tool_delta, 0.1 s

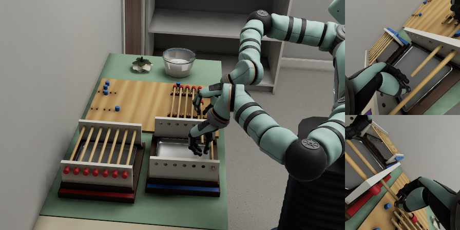R 130 797 1263, -21 97 10, -98 -22 3, 3, tips 13 31 105, 21 47 105, 6 47 105. L 123 808 1065, 17 99 -1, 98 -17 -4, 3, tips 12 -31 105, 20 -47 105, 5 -47 106. Base. Camera 890, 2 54 84, 100 -4 0

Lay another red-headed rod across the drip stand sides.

R532500497500500500497t502510497i499495498m500495498 L500500500500500500499t500500500i500500500m500499500 B500500500
